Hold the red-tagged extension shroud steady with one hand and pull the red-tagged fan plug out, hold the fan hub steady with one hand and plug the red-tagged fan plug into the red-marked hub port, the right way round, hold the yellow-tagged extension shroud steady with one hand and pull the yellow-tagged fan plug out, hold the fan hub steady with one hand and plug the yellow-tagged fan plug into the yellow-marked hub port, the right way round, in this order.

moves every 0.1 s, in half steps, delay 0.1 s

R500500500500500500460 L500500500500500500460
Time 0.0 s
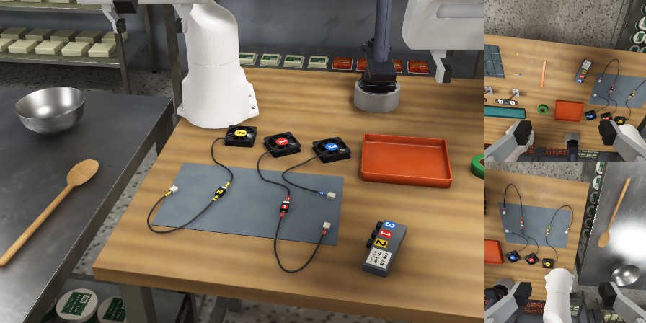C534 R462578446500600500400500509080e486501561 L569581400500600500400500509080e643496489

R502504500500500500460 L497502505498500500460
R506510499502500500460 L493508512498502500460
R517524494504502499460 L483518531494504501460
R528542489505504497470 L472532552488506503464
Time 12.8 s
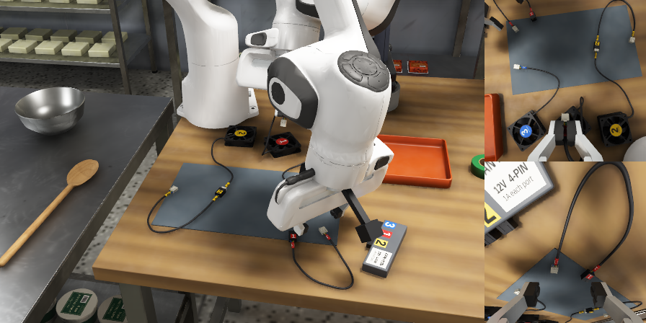C534 R526650418483598513423496436061e491511475 L513634476484588456406500534004e608512488

R530500503501442504500
R530498503501442504500
R530498503501442504500
R530498503501440504500
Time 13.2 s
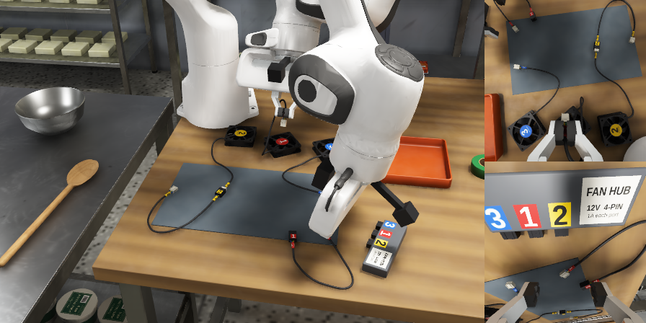C534 R532650419476597505460495408061e494512475 L513634476484588456406500534004e608512488

R530500503501440504500
R530500503501442504500
R532500502501442504500e503504497
R531500500501442504500
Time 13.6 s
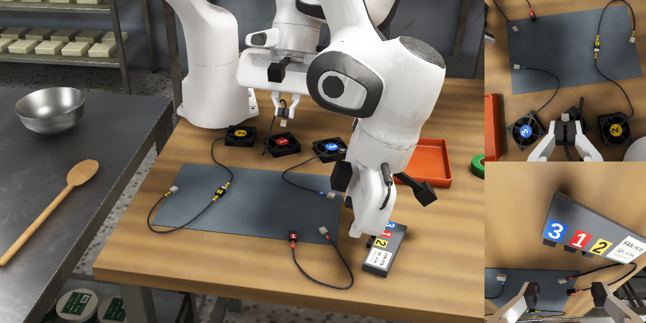C534 R539650419474596494506495400061e496512475 L513634476484588456406500534004e608512488

R529500501501442504500
R530498503501440504500
R530500505501442504500
R532500504501442504500
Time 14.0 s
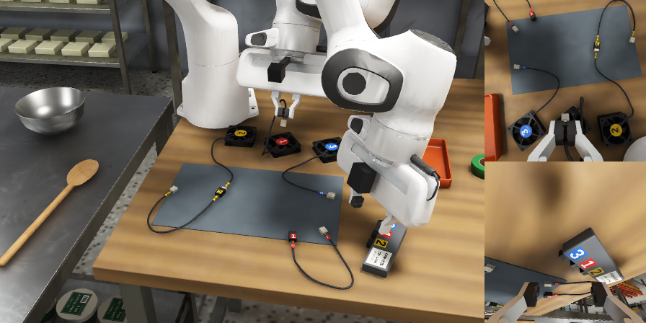C534 R546649420476595483550497413061e498513474 L513634476484588456406500534004e608512488

R532500502500442502500
R532498502500442502500
R528500503501446504500
R521500503500460502500
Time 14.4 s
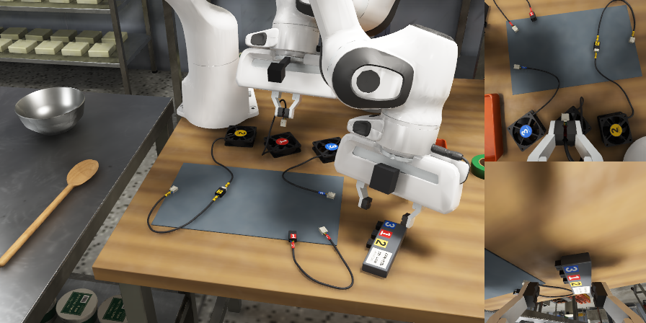C534 R553649421483595474583499444061e499513474 L513634476484588456406500534004e608512488

R513500501500476502500
R506500500500490500500
hold
R500500498502500500500
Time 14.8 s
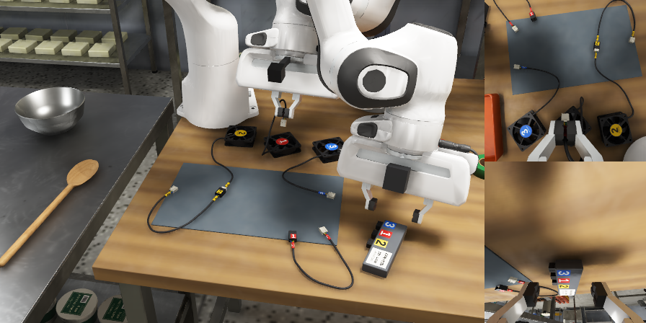C534 R554649421486595472589500454061e499514474 L513634476484588456406500534004e608512488

hold
hold
hold
R500510500
R500522500
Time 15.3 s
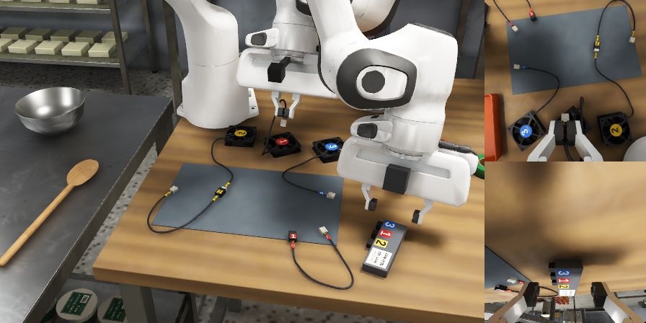C534 R554649421486595473589500454061e499514473 L513634476484588456406500534004e608512488

R500532500
R500534498
R500524500
R500510500
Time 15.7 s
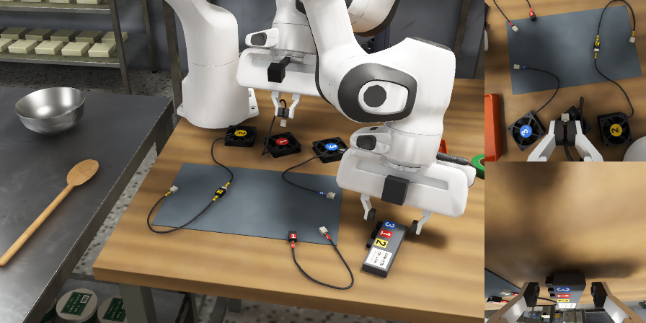C534 R554656421486595473589500454061e501518469 L513634476484588456406500534004e608512488

R502502500
R500502500
hold
R500500500500500500460
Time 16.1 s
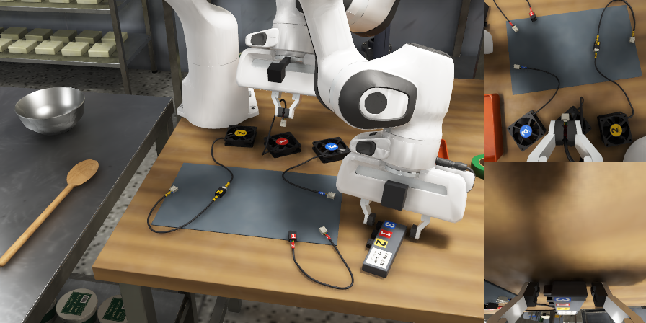C534 R554657420486595473589500454061e501519469 L513634476484588456406500534004e608512488

R500500500500500500460
R500500500500500500460
R500500500500500500460
R500500500500500500460
R500500500500500500490
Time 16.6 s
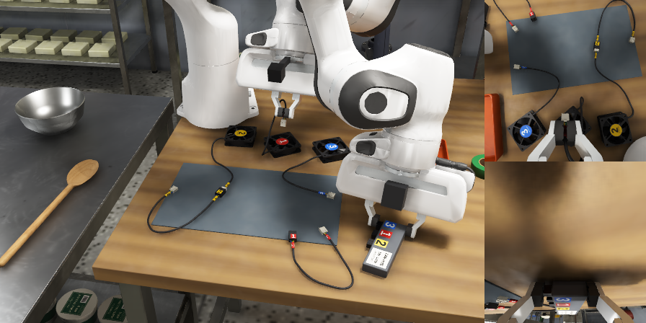C534 R554657420486595473589500454047e501519469 L513634476484588456406500534004e608512488

R500500500500500500490
R500500500500500500490
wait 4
R498492500500502500500
R493482504502504501500 L500500498
R481474513511516503500 L497496495498502500500
R469474522518528506500 L496494493496502501500
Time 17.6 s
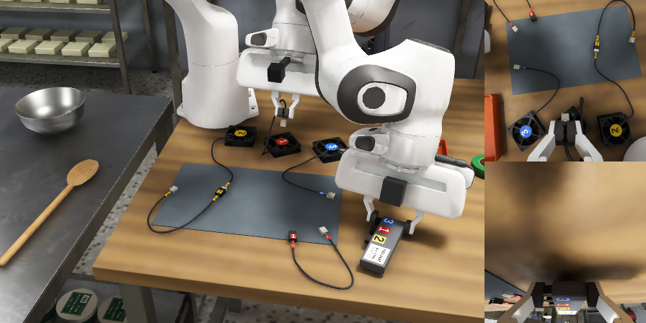C534 R552654422483596477586503449047e499516471 L513633475484588455406500535004e608512488

R455478528525536508500 L494490491497502503500
R449482534527542510500 L491490490497504503500
R447486536529544509500 L491488488494504501500
R450486538532544511500 L493490487494502501500
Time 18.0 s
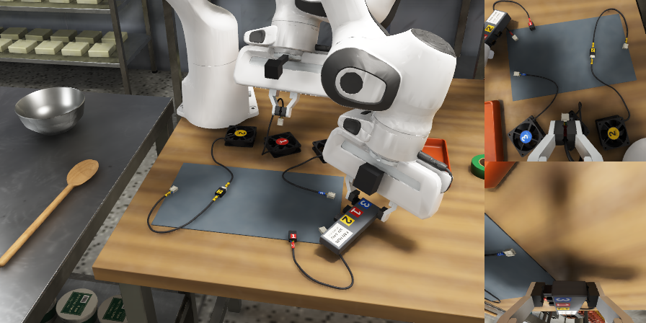C534 R542650429474597502566520428047e493512474 L511631473481586453407500537004e609512488

R447486536532546511500 L493490487495502503500
R449484536532544511500 L493490487495504503500
R449484536532544511500 L491488490494504501500
R449484536532544511500 L491488488496504501500
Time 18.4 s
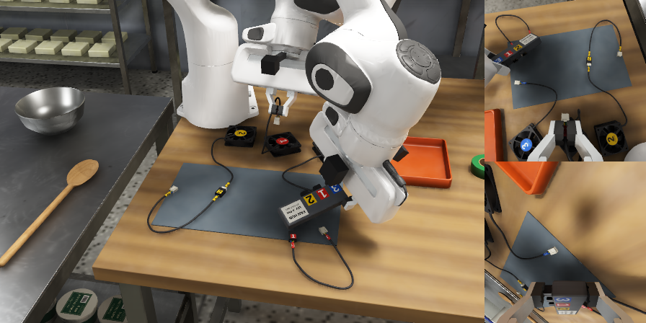C534 R531646437473590533537542417047e488510475 L510629470479584450408500539004e609512489

R450484538531546509500 L493488487496504501500
R450484538531546509500 L492488485495502503500
R449484536532544511500 L491488488495502503500
R451484533532544511500 L491490488494502501500
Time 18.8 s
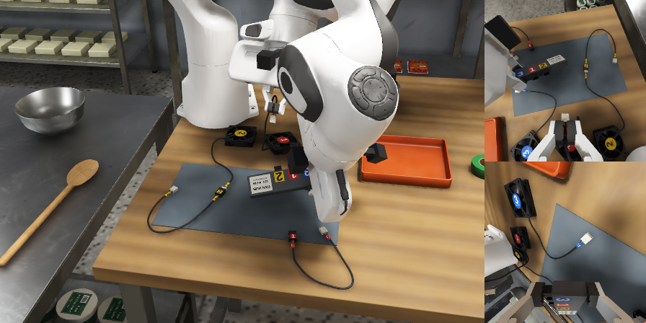C534 R520643445483578560506562422047e482510475 L508626468476582447409500541004e609511489

R451484533532544511500 L493490489494504501500
R453484533529544509500 L493492489495504503500
R460486529525536508500 L492496485
R468488520520526505500 L490504486498502500500
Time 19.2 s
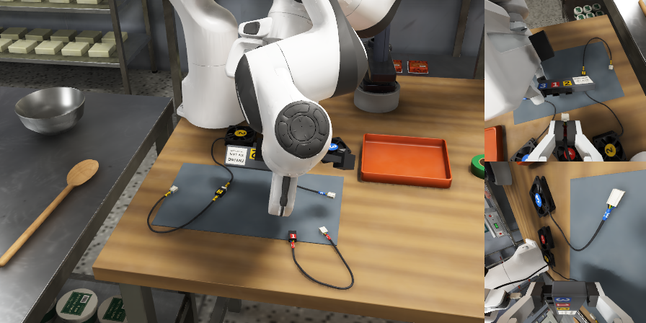C534 R510640451500563578479576438047e476510474 L506625465473579445410500543004e609511489

R480494511513516503500 L492514484498502500500
R493498504 L492518484
R498500500500500502500 L495516489
R500500500 L497508495
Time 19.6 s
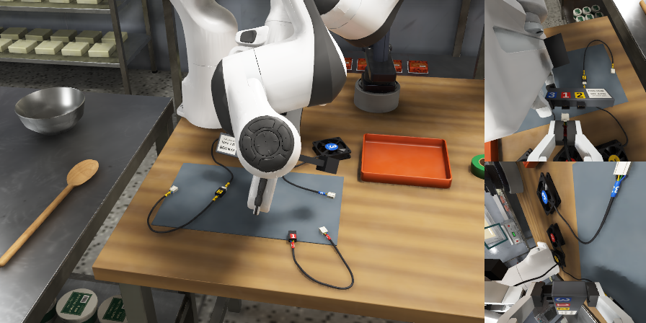C534 R508639453505559581473579445047e475510474 L504628462473579445410500544004e607514487

hold
hold
hold
hold
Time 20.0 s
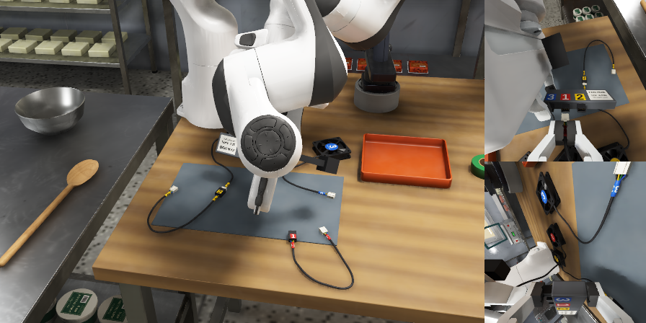C534 R508639453505559581473579444047e475510474 L504628461473579445410500544004e606514487

hold
hold
hold
hold
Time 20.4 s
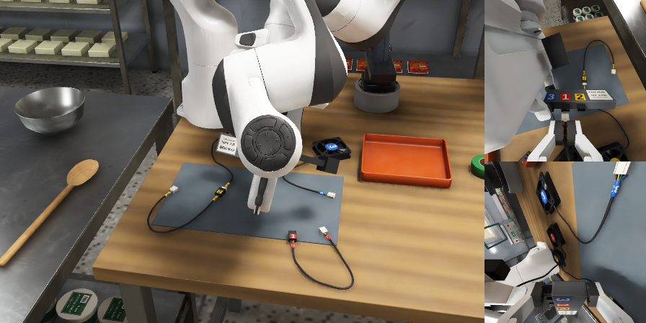C534 R508639453505559581473579444047e475510474 L504628461473579445410500544004e606514487

L500500498
L499502496498500500500
L497506495499500502500
L497506497499500502500
L497506497
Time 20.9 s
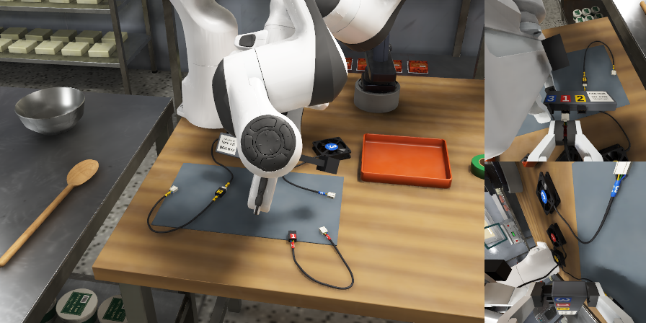C534 R508639453505559581473579444047e475510474 L504629461472578444410499544004e606515486

R500498500 L497506497
R500496502500502502500 L499508494
R503494503 L498510492
R503494505503502503500 L498512492
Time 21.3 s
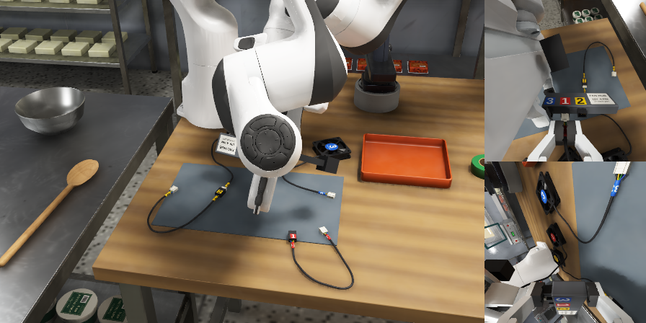C534 R507639453505559580473578444047e475510475 L503630460472578444410499544004e605516486

R504492507 L498514490
R506490509505504503500 L498516490
L499516488
R506492507
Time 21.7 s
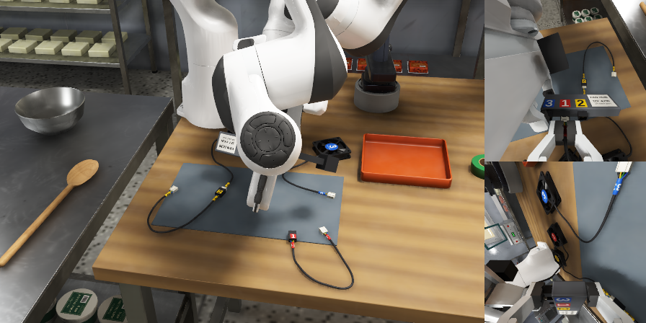C534 R508638453505559580472578444047e475510475 L503630460472578444410499544004e605516486

R503494505 L499512490
R503498503502500501500 L500510492
R502500500 L502508493
R500502498502500500500 L503504497
R500502498 L501502498
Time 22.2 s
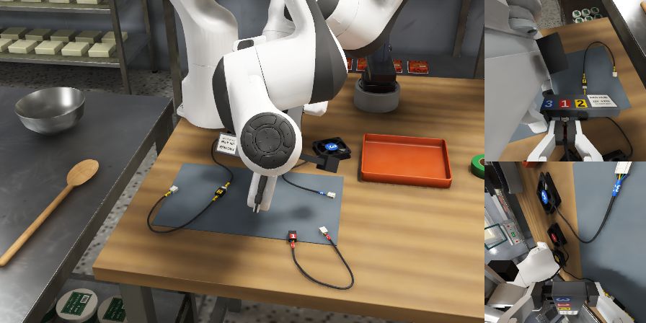C534 R508638453505559581472579445046e475510474 L503631459472578444410499544004e605516486

R498502499500498500500
L502498500
hold
hold
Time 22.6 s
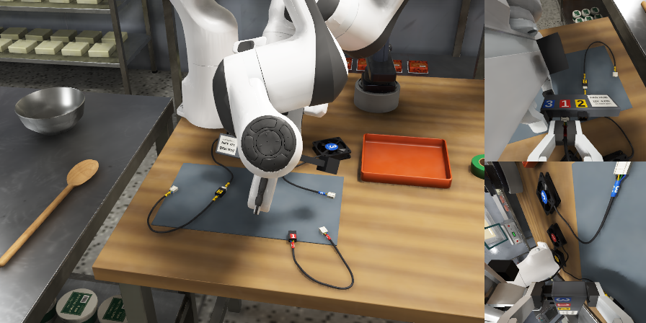C534 R508639453505559581473579445046e475510474 L503631459472578444410499544004e605516485

L500500500
hold
hold
hold
L500500500
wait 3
L500500500500500500510
L502498500
L502498501
hold
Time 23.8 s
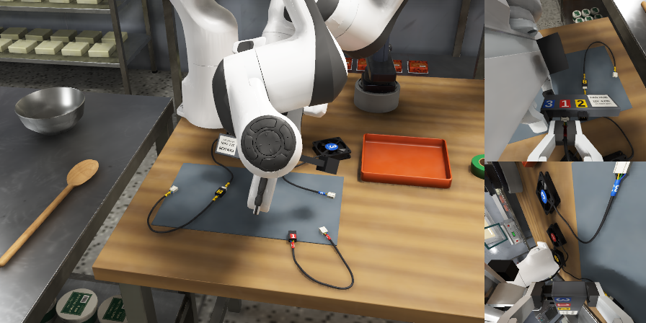C534 R508639453505559581473579445046e475510474 L503631459472578444410499544012e605516486

hold
L500498500
L498498500
L498492500
L499486502
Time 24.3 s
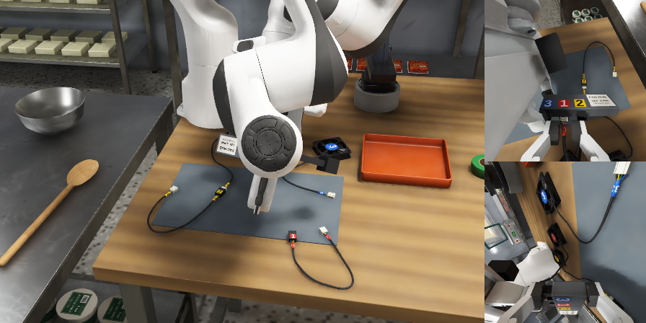C534 R508639453505558581473579445046e475510474 L503631460472578444410499544014e605516486

L501476506
R502502500498500500500 L507472511
R503504497494496500500 L513470519
R506506492485488500500 L521472528
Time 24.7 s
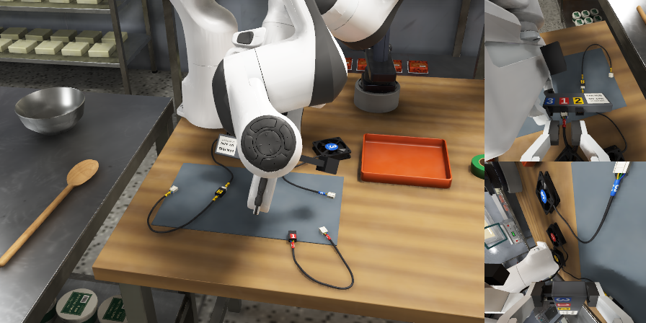C534 R508639453504559580473578444046e475510474 L504625461472578444410499544014e608513488

R511514487476480502500 L532476535501502498500
R514522482466472503500 L539480540503502497500
R515524478462468504500 L541482541505502497500
R516524473460468504500 L540484544505504497500
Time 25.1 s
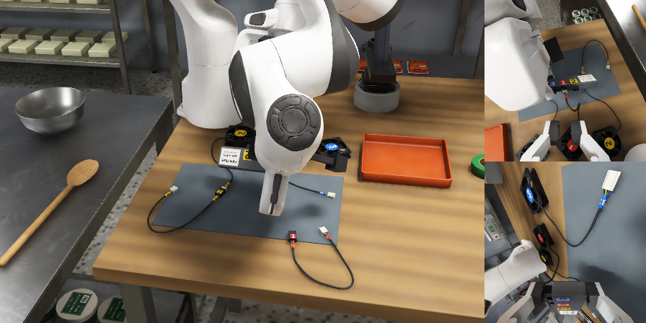C534 R510643450491574566484565425046e480507478 L511620469472579445411499545014e615506492

R518526473459468502500 L537486542
R520526472457468503500 L536488543503502497500
R520524474457468503500 L534488543505502497500
R521520476457466503500 L531488542
